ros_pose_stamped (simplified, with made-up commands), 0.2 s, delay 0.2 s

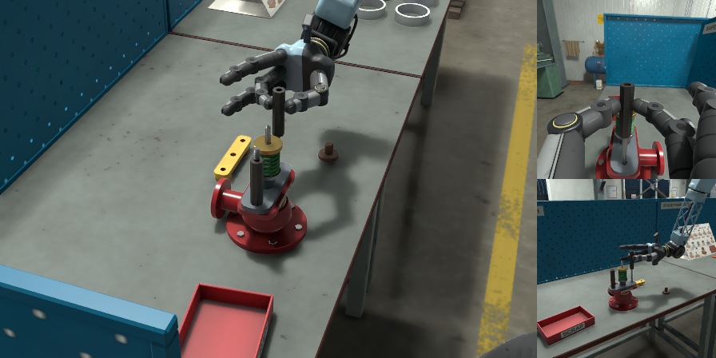R 694 186 228, -9 100 1, 100 9 -1, 13, tips 0 -20 175, 30 95 176, 0 17 178, -30 94 176. Camera 277 1169 881, 32 -72 -61, -91 -42 1
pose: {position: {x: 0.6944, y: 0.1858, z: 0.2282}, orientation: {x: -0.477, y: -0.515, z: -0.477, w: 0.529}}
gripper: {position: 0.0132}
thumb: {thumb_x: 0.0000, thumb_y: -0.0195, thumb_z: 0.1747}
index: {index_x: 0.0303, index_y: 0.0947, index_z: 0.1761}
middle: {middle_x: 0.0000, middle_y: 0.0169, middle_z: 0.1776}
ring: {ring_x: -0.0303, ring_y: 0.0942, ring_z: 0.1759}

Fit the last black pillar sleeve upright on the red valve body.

pose: {position: {x: 0.6941, y: 0.1865, z: 0.1781}, orientation: {x: -0.478, y: -0.514, z: -0.477, w: 0.528}}
gripper: {position: 0.0000}
thumb: {thumb_x: 0.0000, thumb_y: 0.0045, thumb_z: 0.1630}
index: {index_x: 0.0303, index_y: 0.0948, index_z: 0.1760}
middle: {middle_x: 0.0000, middle_y: -0.0213, middle_z: 0.1562}
ring: {ring_x: -0.0303, ring_y: 0.0943, ring_z: 0.1758}
